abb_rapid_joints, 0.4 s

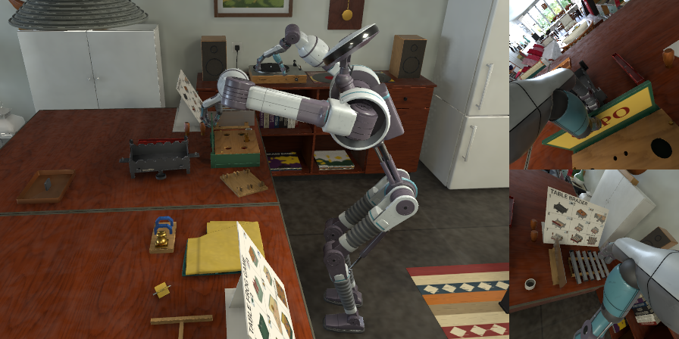R joints 14 77 50 120 69 -99 37, 529 -598 411, 0 1 -100, 91 -40 0, 119, tips 22 -30 142, 30 146 143, 6 147 144. L joints 132 9 -103 93 63 -86 102, 767 -156 254, 3 3 -100, -96 -26 -4, 2, tips 21 -44 153, 33 -67 155, 9 -67 154. Torso joints 416. Base. Camera 221 1829 1069, 14 -87 -47, -99 -17 1
T_ROB_R: MoveAbsJ [14.0,76.5,50.1,119.8,69.2,-98.6,37.4], vmax, fine, tool0;
T_ROB_R: g_MoveTo 119.0;
T_ROB_R: Set_thumb [21.7,-29.7,141.8];
T_ROB_R: Set_index [30.3,146.0,143.0];
T_ROB_R: Set_middle [5.9,146.5,144.1];
T_ROB_L: MoveAbsJ [131.6,9.0,-103.1,93.4,63.2,-86.2,102.0], vmax, fine, tool0;
T_ROB_L: g_MoveTo 2.2;
T_ROB_L: Set_thumb [21.5,-44.5,152.7];
T_ROB_L: Set_index [33.2,-66.9,154.5];
T_ROB_L: Set_middle [8.5,-67.2,154.1];
Set_torso [415.7];
Set_base [0.0,0.0,0.0];

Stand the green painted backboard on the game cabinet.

T_ROB_R: MoveAbsJ [13.9,76.5,50.1,119.9,69.1,-98.7,37.4], vmax, fine, tool0;
T_ROB_R: Set_thumb [21.7,-29.7,141.9];
T_ROB_R: Set_index [30.2,146.3,142.6];
T_ROB_R: Set_middle [5.9,147.1,144.1];
T_ROB_L: MoveAbsJ [130.7,10.0,-103.3,94.6,62.0,-85.0,103.3], vmax, fine, tool0;
T_ROB_L: g_MoveTo 0.2;
T_ROB_L: Set_thumb [25.6,-68.3,143.7];
T_ROB_L: Set_index [30.5,-54.0,149.3];
T_ROB_L: Set_middle [8.2,-56.5,147.9];
Set_base [0.0,0.1,0.0];
